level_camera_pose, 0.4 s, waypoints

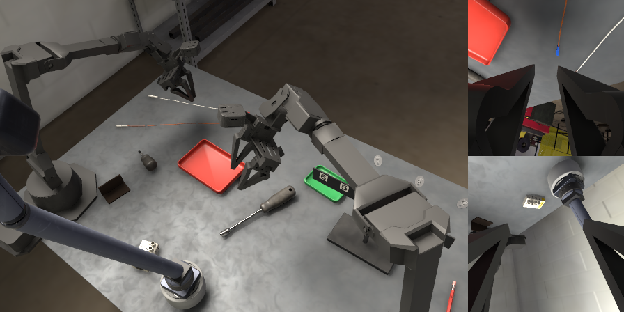R -57 708 529, -58 76 -30, 24 -20 -95, 66. L -198 836 921, 49 84 -23, 12 20 97, 20. Camera 1673, -7 77 63, 100 9 0
R486677382442576470524480405066 L451709480549584477512520597020

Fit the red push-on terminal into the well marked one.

R458695383442563448560490421066 L465719485559578478527506596020
